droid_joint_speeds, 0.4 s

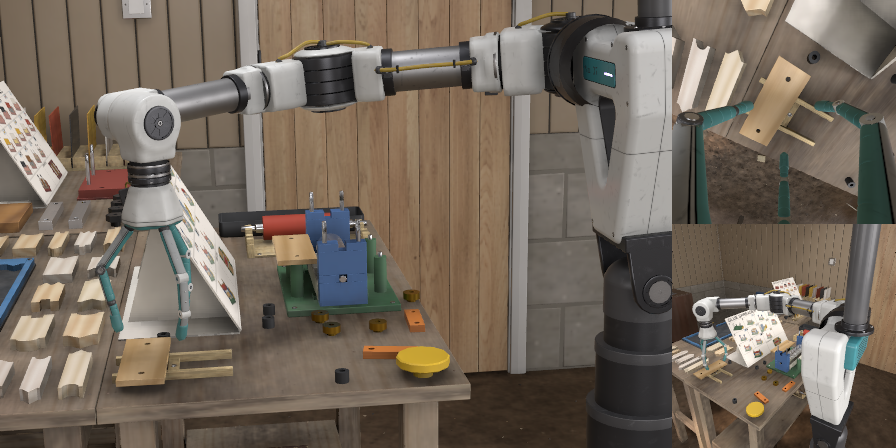R joints 89 21 -90 54 -92 87 35, 685 -91 75, -1 1 -100, -100 4 1, 105, tips 0 -59 199, 51 30 200, -51 30 199. Torso joints 332. Base. Camera 632 1458 588, -13 -96 -24, -99 14 -2

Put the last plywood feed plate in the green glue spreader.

[-0.05, -0.03, -0.01, -0.08, -0.01, -0.05, -0.05, 0.40, 0.000, 0.000, 0.000, 0.000, 0.000, 0.000, 0.000, 0.000, 0.000, 0.000, 0.000, 0.000, 0.000]
